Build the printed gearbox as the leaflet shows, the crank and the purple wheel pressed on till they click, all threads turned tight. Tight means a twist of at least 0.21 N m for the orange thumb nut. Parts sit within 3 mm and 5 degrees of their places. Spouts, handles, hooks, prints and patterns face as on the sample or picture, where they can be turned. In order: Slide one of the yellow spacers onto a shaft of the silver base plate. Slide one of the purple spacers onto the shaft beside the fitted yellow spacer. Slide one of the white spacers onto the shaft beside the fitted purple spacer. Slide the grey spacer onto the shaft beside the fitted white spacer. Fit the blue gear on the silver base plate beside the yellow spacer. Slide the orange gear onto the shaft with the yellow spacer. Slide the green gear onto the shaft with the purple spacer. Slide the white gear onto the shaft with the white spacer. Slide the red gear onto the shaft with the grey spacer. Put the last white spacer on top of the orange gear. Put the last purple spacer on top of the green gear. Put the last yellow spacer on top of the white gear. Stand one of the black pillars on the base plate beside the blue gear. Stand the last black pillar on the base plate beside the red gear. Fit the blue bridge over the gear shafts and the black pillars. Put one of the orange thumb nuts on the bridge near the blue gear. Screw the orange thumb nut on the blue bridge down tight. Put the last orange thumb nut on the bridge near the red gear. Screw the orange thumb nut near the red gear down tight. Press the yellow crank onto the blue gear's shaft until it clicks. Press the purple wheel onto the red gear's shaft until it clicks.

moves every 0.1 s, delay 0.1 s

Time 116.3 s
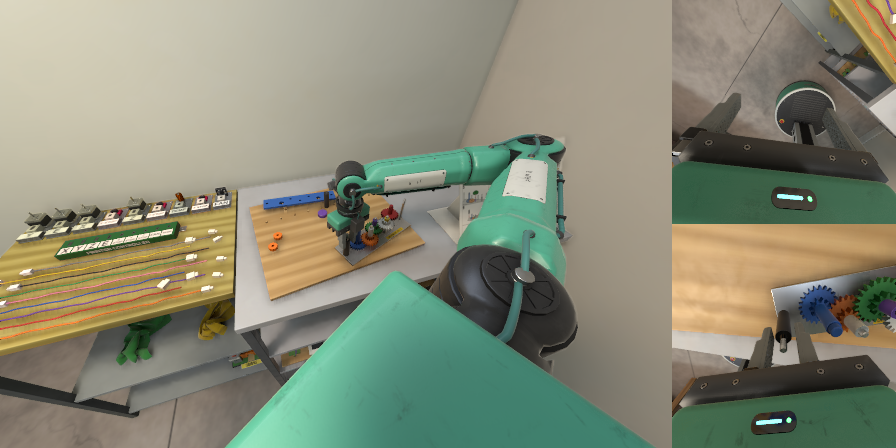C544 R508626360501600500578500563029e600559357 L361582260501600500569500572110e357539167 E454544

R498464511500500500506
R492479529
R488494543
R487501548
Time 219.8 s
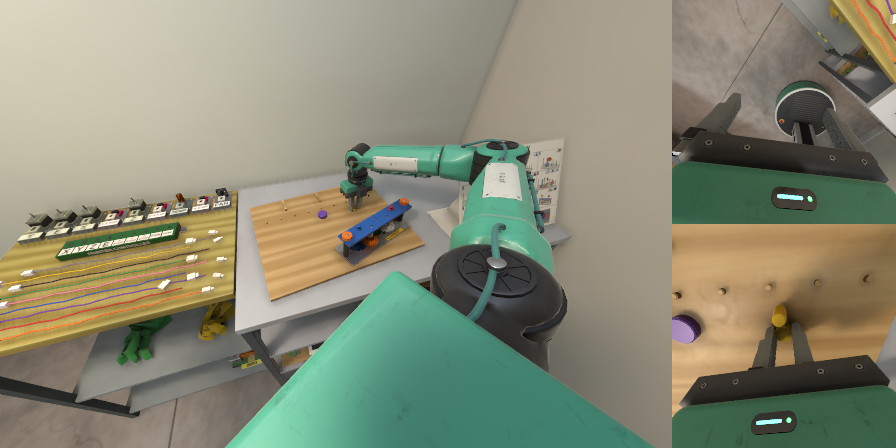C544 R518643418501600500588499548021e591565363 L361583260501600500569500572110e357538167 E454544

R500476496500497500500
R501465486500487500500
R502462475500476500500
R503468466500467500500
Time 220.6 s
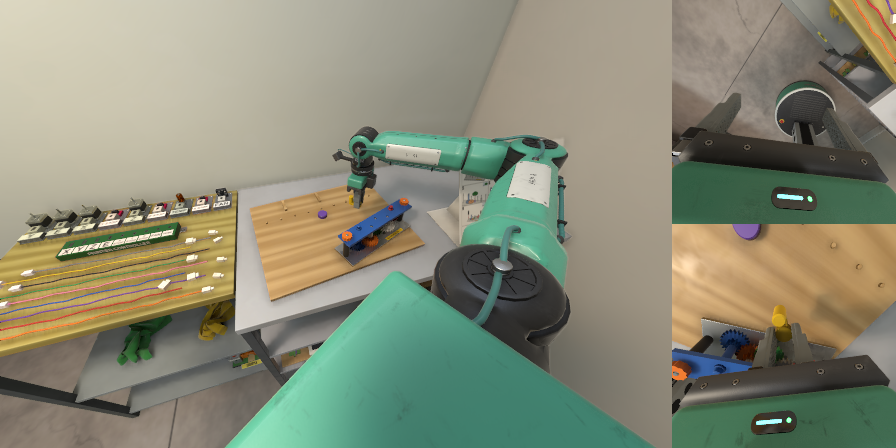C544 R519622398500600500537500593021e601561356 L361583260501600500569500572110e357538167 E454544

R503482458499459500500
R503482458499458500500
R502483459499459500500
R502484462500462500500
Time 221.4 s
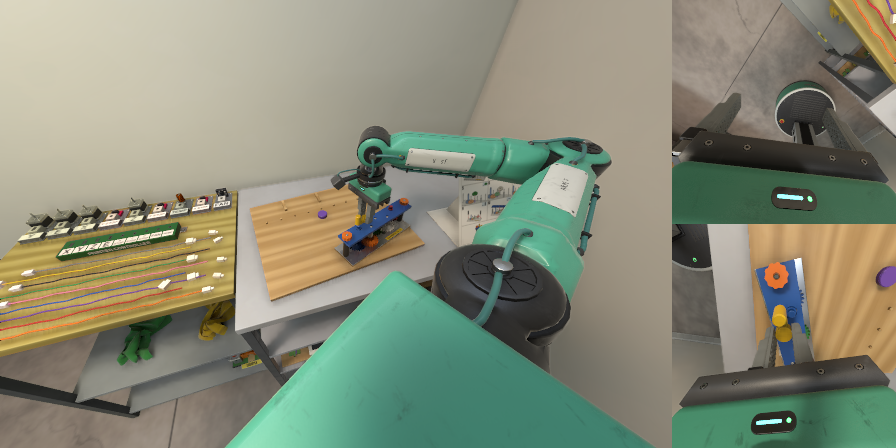C544 R521612370501600500439501579021e611557348 L361583260501600500569500572110e357538167 E454544

hold
hold
hold
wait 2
R501499499
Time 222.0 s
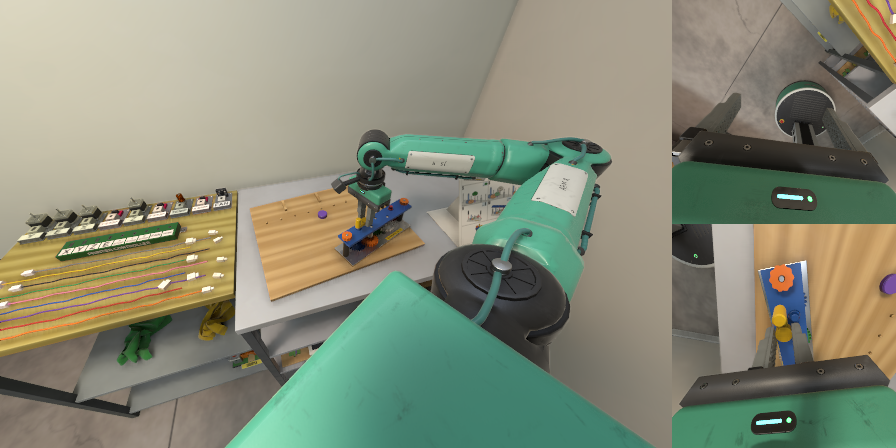C544 R521613369501600499437501578021e611557348 L361583260501600500569500572110e357538167 E454544

hold
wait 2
R495501502
R491504505
R491506505501499500500
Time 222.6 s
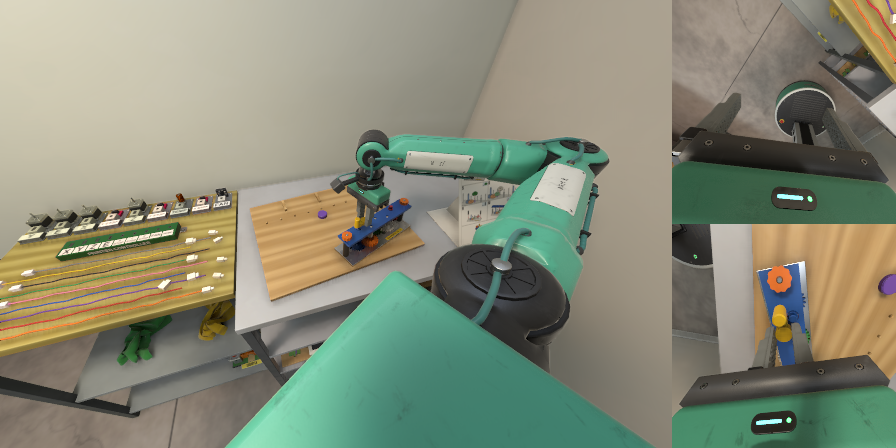C544 R519614370501600499437501578021e610558348 L361583260501600500569500572110e357538167 E454544

R493507503
R497507501
R499506500
R500505499
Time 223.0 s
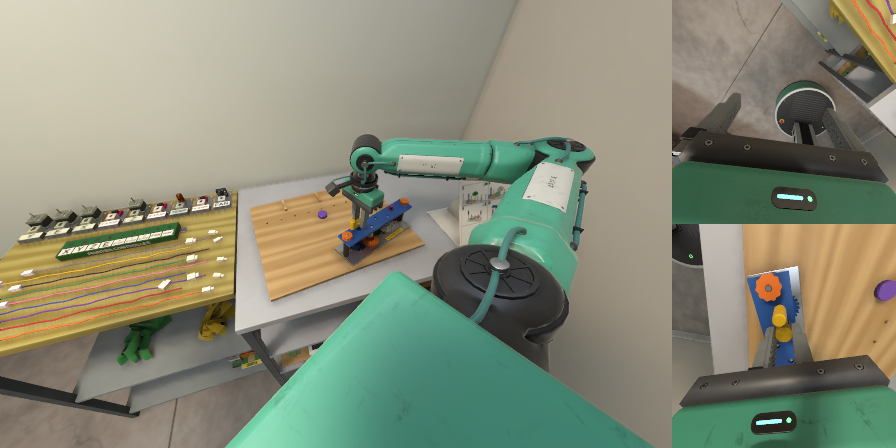C544 R517617371501600500436501577021e608559351 L361583260501600500569500572110e357538167 E454544

R500504499
R501505499
R501505499
hold
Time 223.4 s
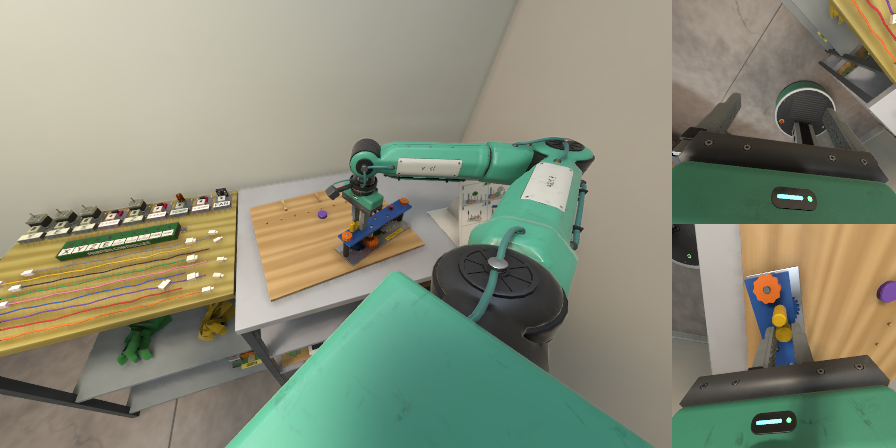C544 R517620371501600500436501577021e608559351 L361583260501600500569500572110e357538167 E454544

R500500499
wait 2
R500503499
R500507499
R501510499
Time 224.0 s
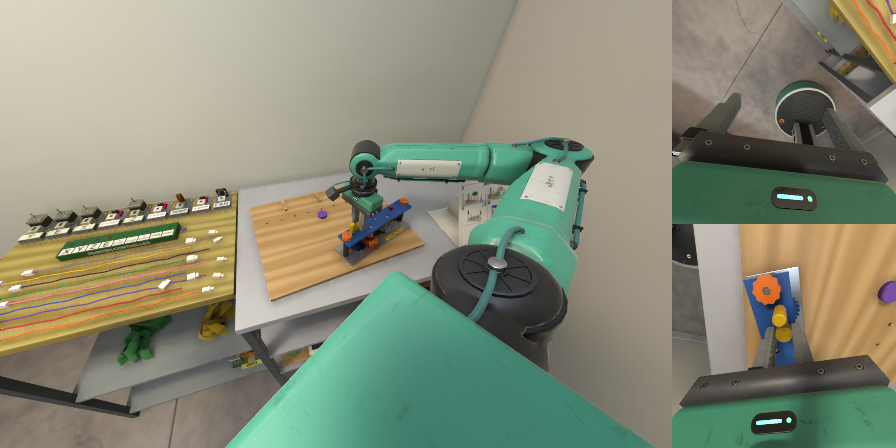C544 R517620371501600500436500577021e607559351 L361583260501600500569500572110e357538167 E454544

R501513499
hold
hold
hold
hold
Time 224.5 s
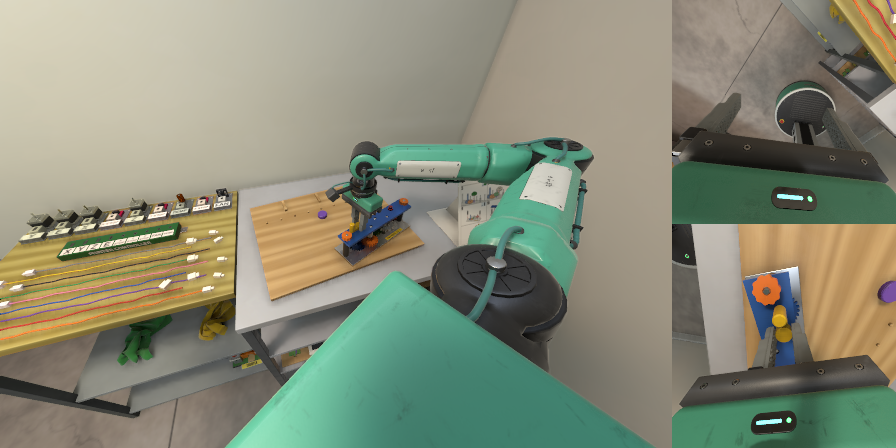C544 R517621372501600501436500577021e607559352 L361583261501600500569499572110e357539168 E454544

R501507499499500500500
R501503499
R501501499
R500499499499500500510
R500499499500500500509
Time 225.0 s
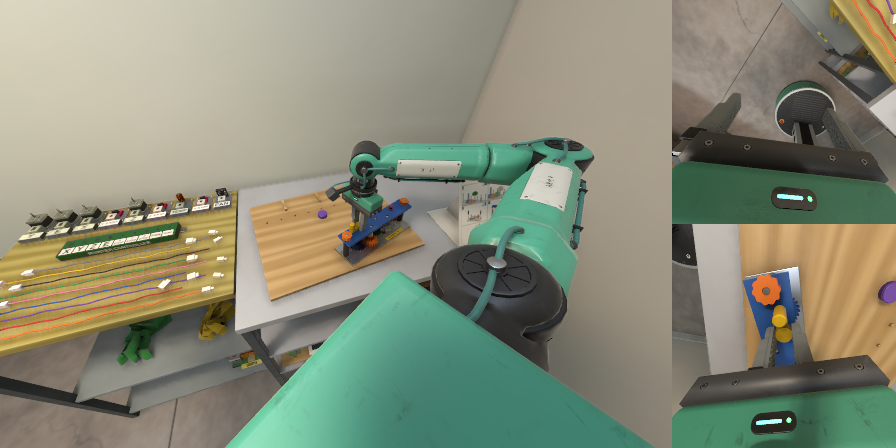C544 R517620371501600500436500577021e607559351 L361583260501600500569500572110e357538168 E454544

hold
R501499498
R501497498
R501488499
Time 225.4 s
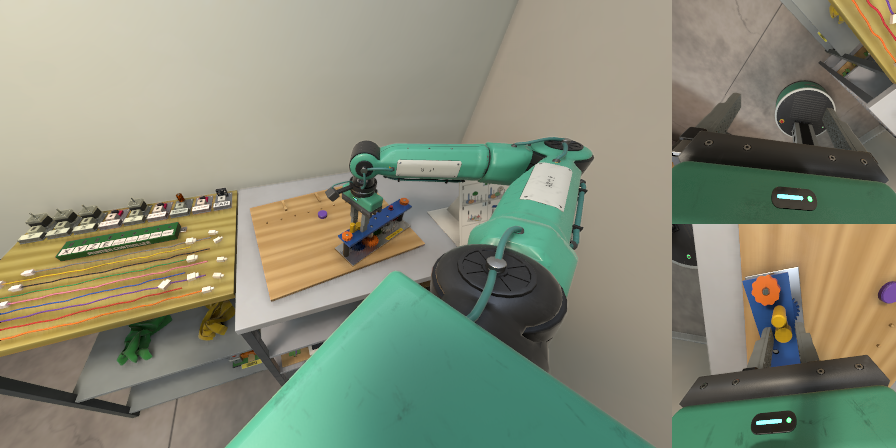C544 R517620371501600500436501577030e608559351 L361583260501600500569500572110e357538167 E454544

R499477501500501500520
R492471510500506500500
R484473520500513500500
R476492530500519500500e472504524
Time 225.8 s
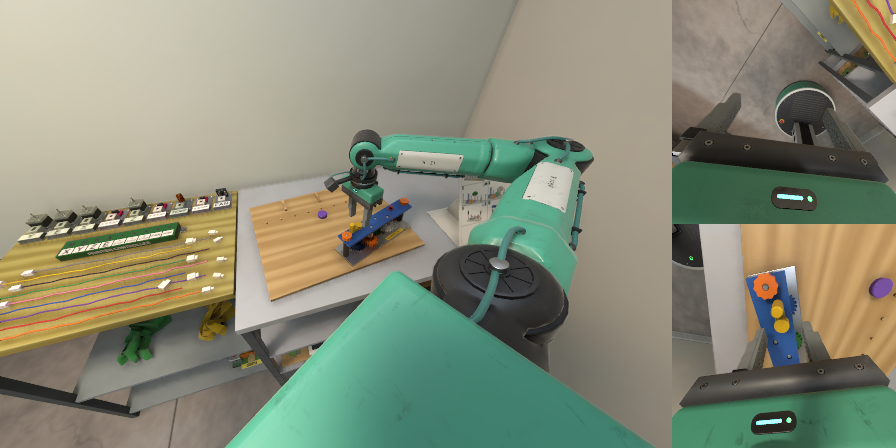C544 R516613373501600500439500579050e606559352 L361583260501600500569500572110e357538167 E454544

R471512536500522500500e467504526
R469523538500523500500e465505525
R470526538500523500500
R470526537501523500500
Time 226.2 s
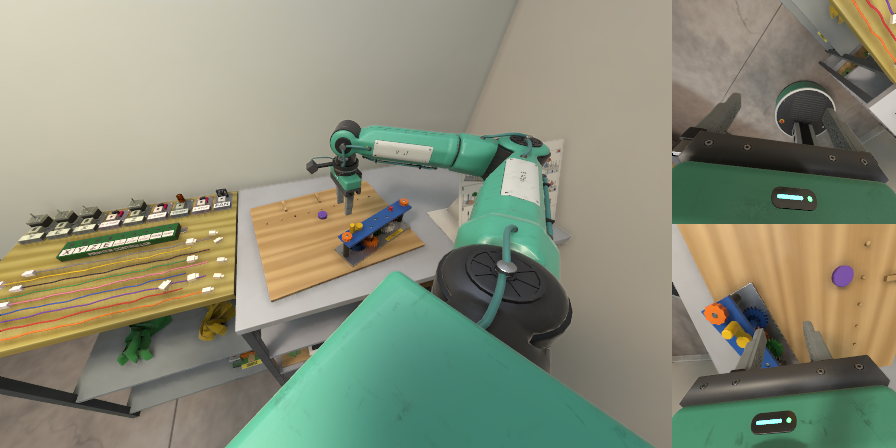C544 R504615387501600499466501594050e594561362 L361584260501600500569500572110e357539167 E454544

R470526537501523500500
R472525535501522500500
R476524531501519500500
R485521520501513501500
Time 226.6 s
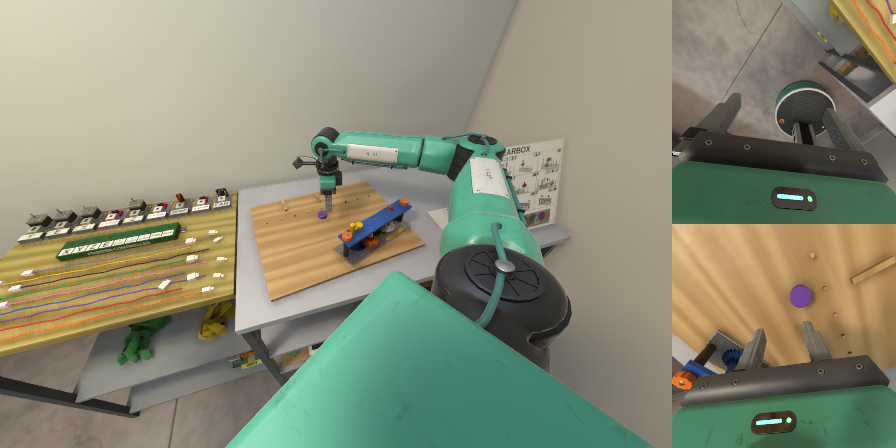C544 R492626403501600499498501600050e578565369 L361583260501600500569500572110e357538167 E454544

R493516508501506501500
R499508501501502500500
hold
hold
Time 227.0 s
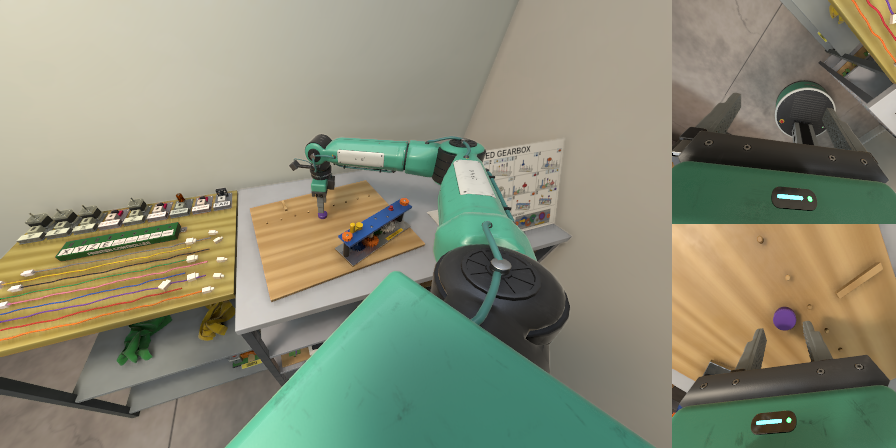C544 R487633408501600499510500599050e572568371 L361583260501600500569500572110e357538167 E454544

R500500500
R500500500500501500500
R501503499500508500500
R501507499500517500500
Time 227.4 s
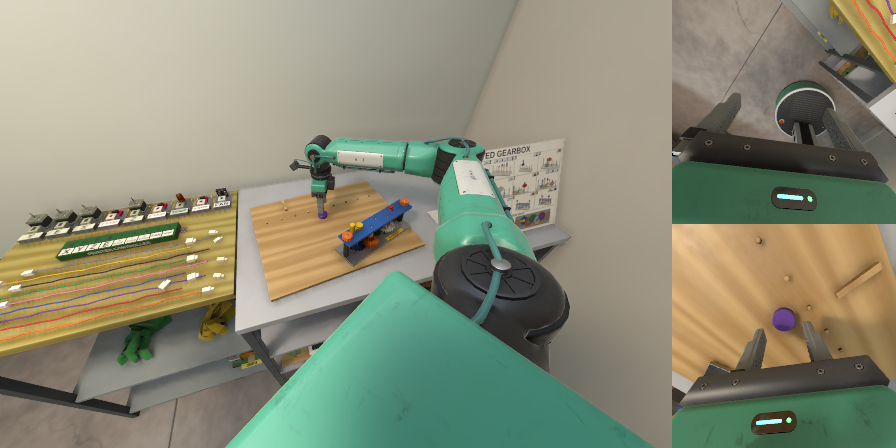C544 R487633409501600499512500599050e572568371 L361583260501600500569500572110e357538167 E454544

R500513499500523500500e496503501
R500517500500523500500e496503501
R500518499501515500500e496504501
R500515499
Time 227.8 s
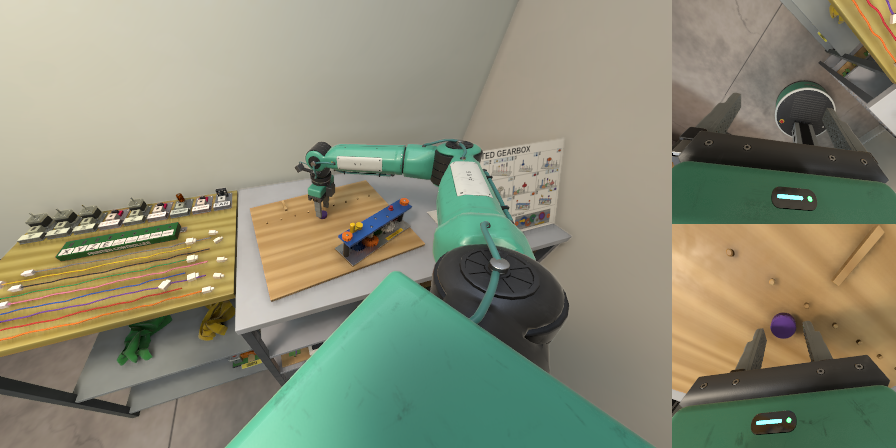C544 R488639409501600499542500591050e572569371 L361583260501600500569500572110e357538167 E454544

R500508499
R500503499500500500460
R500500499500500500460
R500500499500500500463
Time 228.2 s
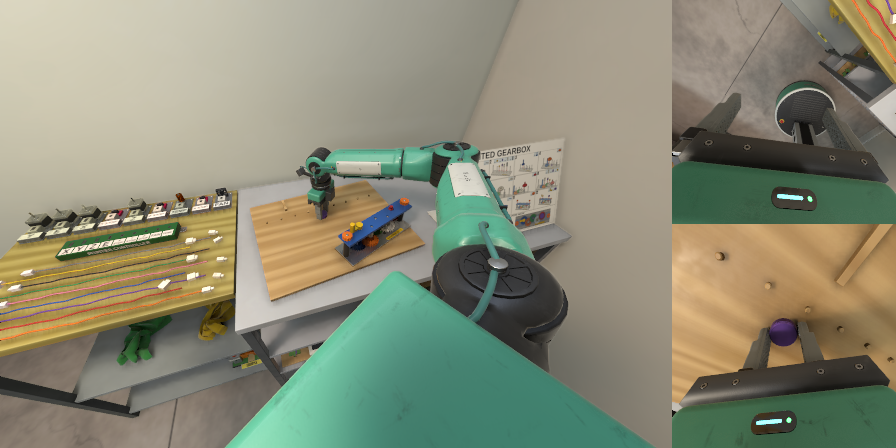C544 R487643409501600500544499590035e571570372 L361583260501600500569500572110e357538167 E454544

R501499499
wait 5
R501489499
R505478498500501500500
R519473493500504500500
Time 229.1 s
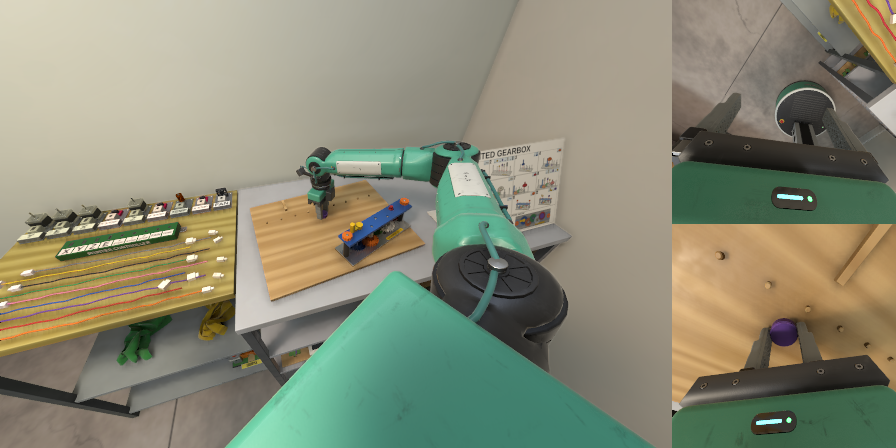C544 R488641409501600500544499590035e571569371 L361583260501600500569500572110e357538167 E454544

R534473488500507501500
R544475485500509500500
R547478484500510500500
R547479484500510500500
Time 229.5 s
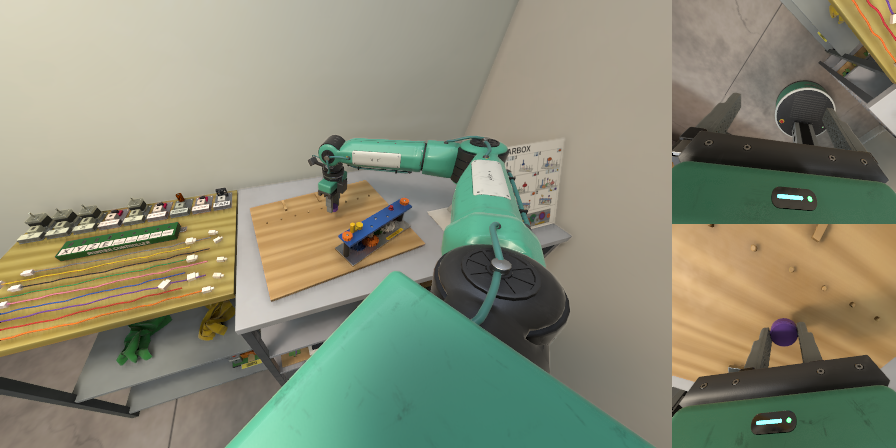C544 R502629404501600500553499585035e589564364 L361583260501600500569500572110e357538167 E454544

R547479484499510500500
R547479484499510499500
R547479484500510499500
R548478484500510500500
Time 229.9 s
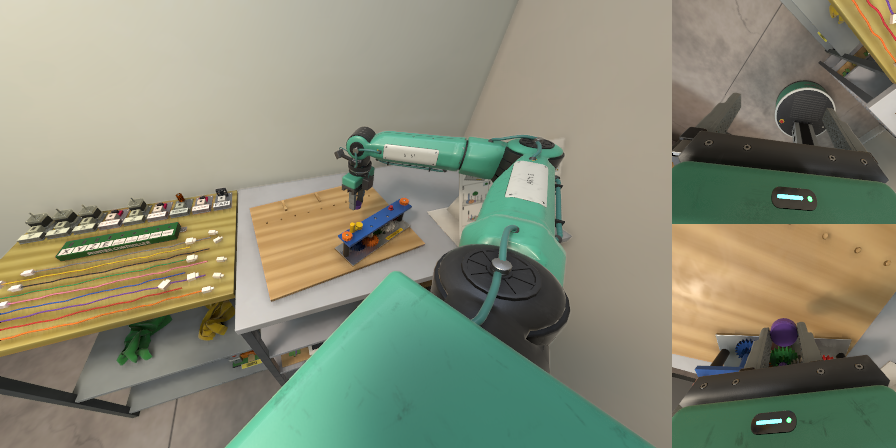C544 R519622399501600500564500577035e602560356 L361583260501600500569500572110e357538167 E454544

R547479484500510500500
R544481485500509500500
R538484486500508499500e525497471
R526494491500505499500
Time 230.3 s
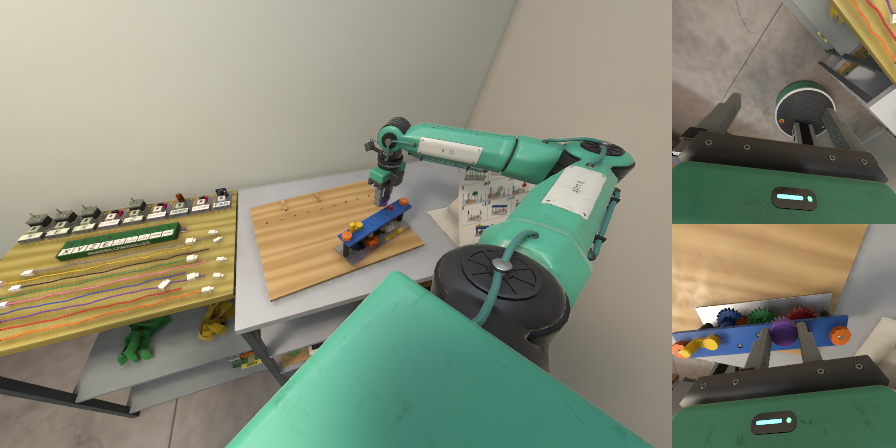C544 R539614392500600500574499567035e617556341 L361583260501600500569500572110e357538167 E454544

R513504495499503500500
R505506498499501500500
hold
hold
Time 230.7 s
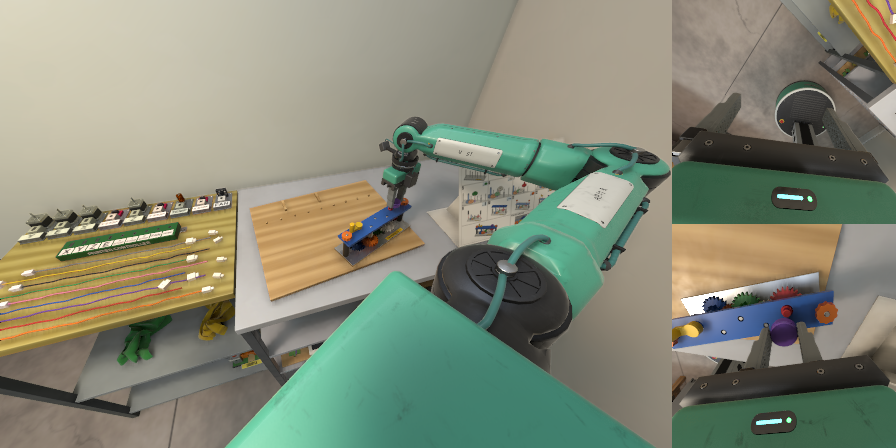C544 R546614390501600500578500563035e621556335 L361583260501600500569500572110e357538167 E454544

hold
hold
R498501504
R497503509
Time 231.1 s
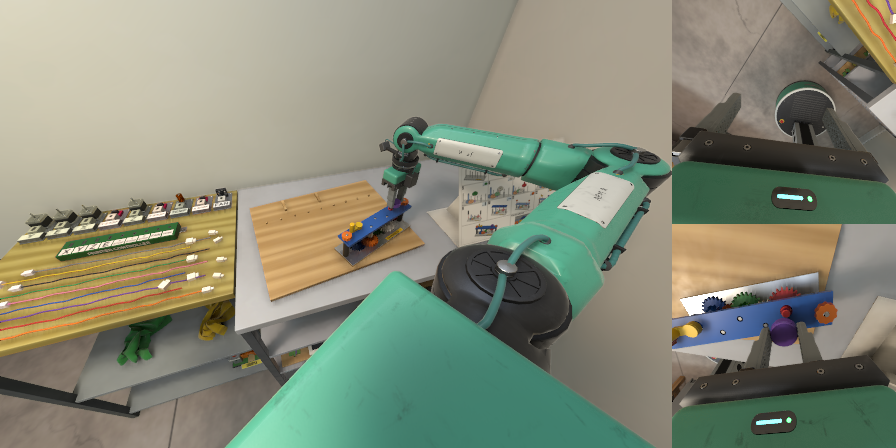C544 R547614390501600500578500563035e621556335 L361583260501600500569500572110e357538167 E454544

R497505509
R498506506
R499506502
R500505499
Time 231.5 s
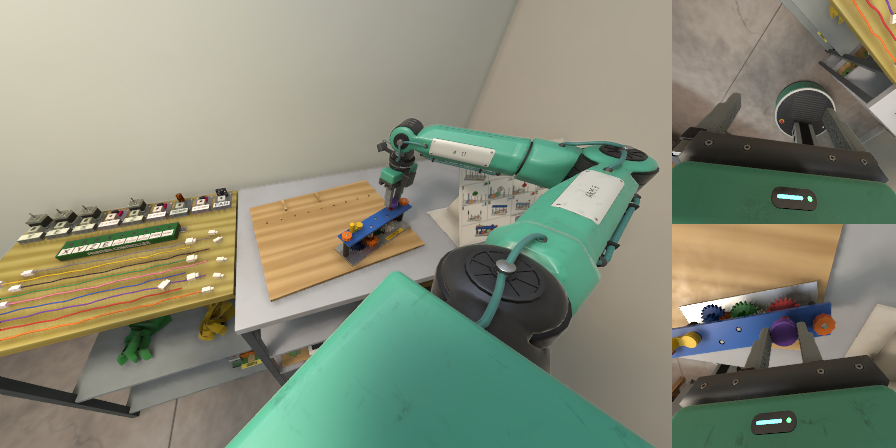C544 R545616394501600499578500563035e620556338 L361583260501600500569500572110e357538167 E454544

R500505499
R500505499
R500505499
R500506499
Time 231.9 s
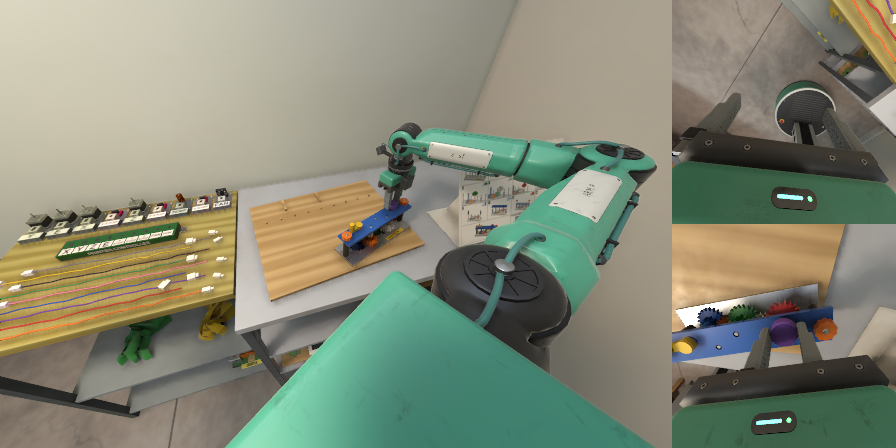C544 R545618394501600500578500563035e619556338 L361583260501600500569500572110e357538167 E454544

R500505499
hold
hold
R500503499
R500507499
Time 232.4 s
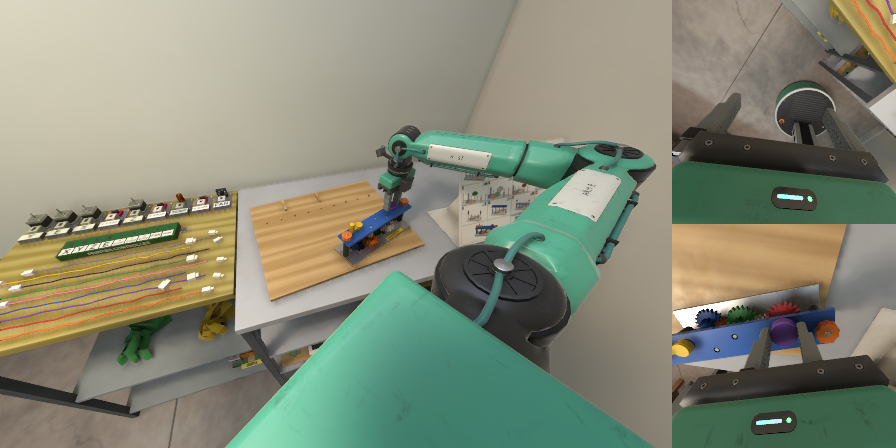C544 R545620394501600500578500563035e619556338 L361583260501600500569500572110e357538167 E454544

R500510499
R500512499
R500513499
hold
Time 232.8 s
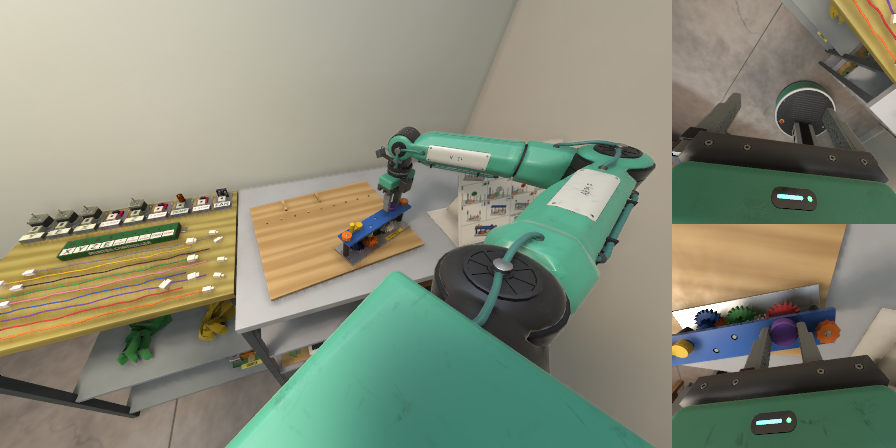C544 R545621395501600501578499563035e619556339 L361583261501600500569499572110e357539168 E454544

hold
hold
R500507499
R500503499
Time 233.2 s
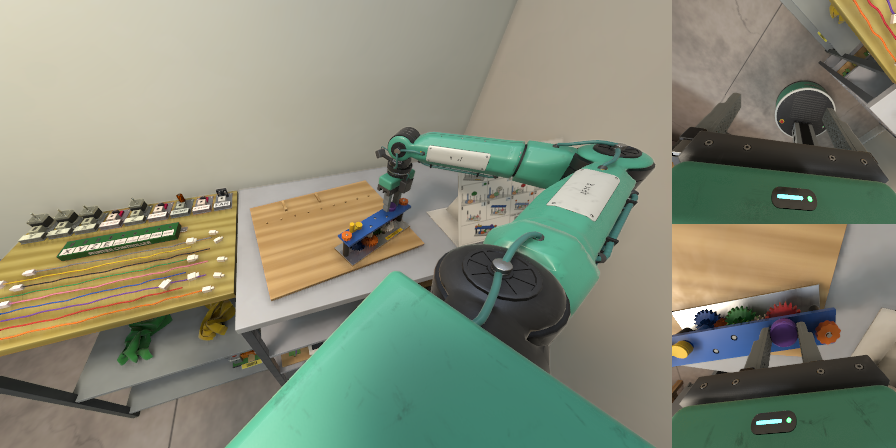C544 R545621395501600501578499563035e619556339 L361583261501600500569499572110e357539168 E454544

R500501499
R500499499500500500510
hold
hold
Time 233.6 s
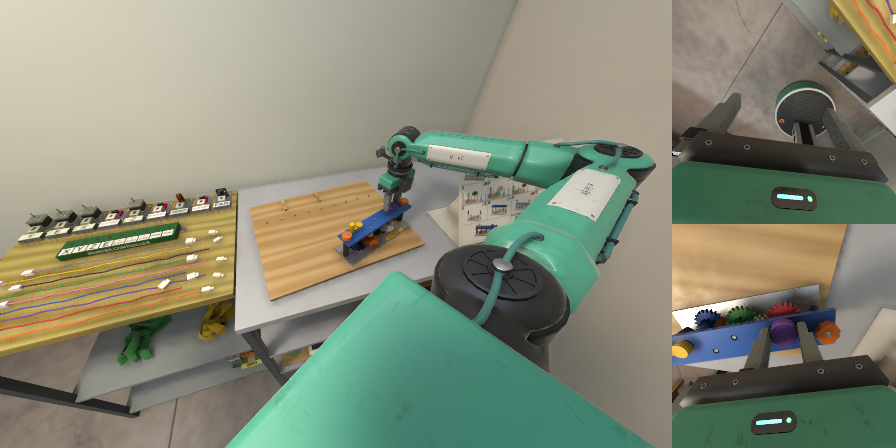C544 R545621394501600500578499563044e619556338 L361583260501600500569500572110e357538167 E454544

hold
R501496498
R501487499
R500476499500500500516
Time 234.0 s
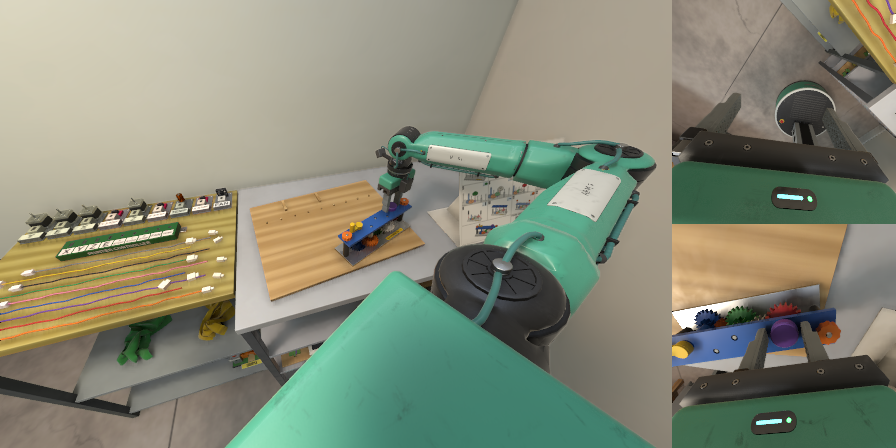C544 R545620394501600500578499563044e619556338 L361583260501600500569500572110e357538167 E454544

R498463497
R496454494
R494451491e497504505
R492456490e494506508
